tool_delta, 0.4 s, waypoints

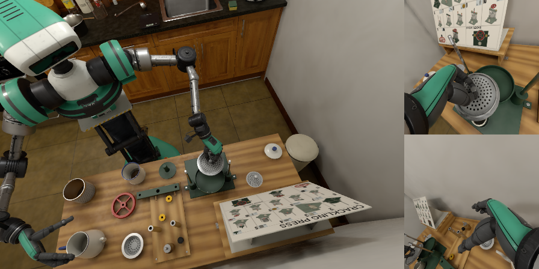R -500 658 7, 85 43 31, 35 -1 -94, 96, tips 15 -12 123, 21 106 124, 4 106 125, -13 107 122, -28 104 102. L -28 838 335, -17 94 -29, -87 0 50, 3, tips 16 -33 124, 17 -58 126, 6 -45 63, -10 -43 56, -22 -42 51. Base. Camera 1762, -7 86 50, 100 9 0

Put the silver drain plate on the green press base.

R500501500 L548477534498500506497t504478492i503523490m500500501r500500500l500500500 B500500500
